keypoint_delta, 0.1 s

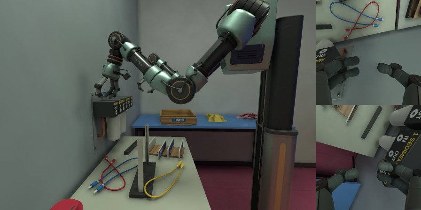R -90 48 1090, -29 96 3, -89 -26 -38, 31, tips 0 -25 129, 12 24 130, -12 24 130. L -226 51 649, -32 95 2, -29 -8 -95, 31, tips 0 25 129, 12 -24 130, -12 -24 130. Base. Camera 408, 0 13 99, 100 1 0

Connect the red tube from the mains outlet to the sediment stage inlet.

R500522500495500498503502501t500501500i500500500m500500500 L500522500500500504497500495t500500500i500500500m500500500 B500500500
